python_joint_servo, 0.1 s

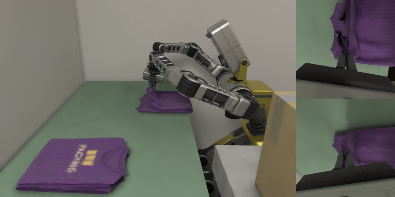R joints 127 38 -108 86 -65 88 -50, 497 -184 917, 16 8 -98, -98 -7 -17, 6. L joints 114 15 -90 75 -69 85 -39, 494 -12 916, 14 -26 -96, -97 17 -18, 6. Torso joints 175. Base. Camera 399 1213 1371, 9 -92 -38, -100 -9 -2
right.servo_j([2.224, 0.659, -1.893, 1.495, -1.134, 1.537, -0.867])
right.gripper.move(0.006)
left.servo_j([1.989, 0.262, -1.564, 1.301, -1.202, 1.486, -0.687])
left.gripper.move(0.006)
torso.move(0.175)
base.move(0.000, 0.000, 0.000)

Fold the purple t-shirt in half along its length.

right.servo_j([2.200, 0.626, -1.933, 1.441, -1.114, 1.520, -0.905])
right.gripper.move(0.007)
left.servo_j([1.968, 0.253, -1.598, 1.262, -1.183, 1.461, -0.725])
left.gripper.move(0.007)
